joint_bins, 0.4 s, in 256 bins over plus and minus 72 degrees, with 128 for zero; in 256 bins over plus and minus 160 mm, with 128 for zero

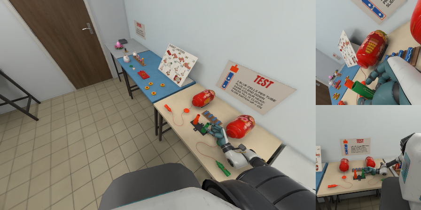R joints -33 53 77 -145 -43 -70, 341 -417 77, 75 66 -1, 66 -75 -3, 16, tips 15 25 124, 15 69 126, 7 44 71, -10 41 62, -22 39 56. Torso joints 391. Base. Camera 73 -23 691, 64 -14 -75, -21 -98 0

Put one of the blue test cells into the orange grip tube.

124 131 128 133 125 127 41 128 128 128 128 128 128 129 127 129 128 128 129 129 128 131 128 128 128 128
